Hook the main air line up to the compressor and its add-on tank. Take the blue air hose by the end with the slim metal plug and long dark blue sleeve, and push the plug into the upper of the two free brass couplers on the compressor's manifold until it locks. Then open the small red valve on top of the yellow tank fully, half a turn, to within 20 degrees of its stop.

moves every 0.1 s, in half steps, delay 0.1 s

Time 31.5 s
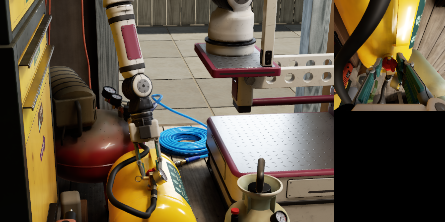C520 R487677609510594467599494512032e469536655

R504494498495496536500
R504494498495498536500
R504494498492498537500
R506494499494496538500
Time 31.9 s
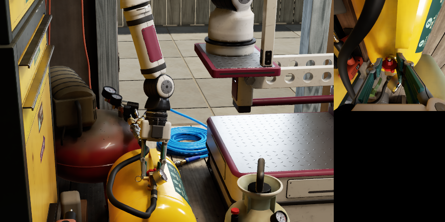C520 R487677609488593464598517511032e477534644

R506494497494496538500
R506494497494496540500e554532439
R506496497494498538500
R506496499495498532522
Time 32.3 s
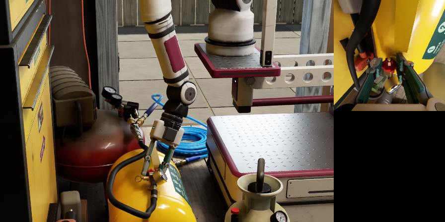C520 R488677609459582461587549511032e493542627

R506496499496498520500
hold
hold
hold
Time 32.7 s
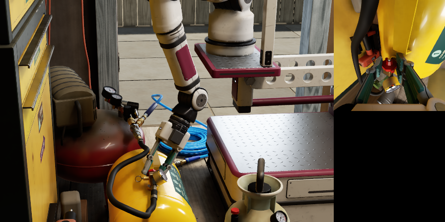C520 R488677609452578459582556510032e496545623

hold
hold
hold
R500496500500500498500
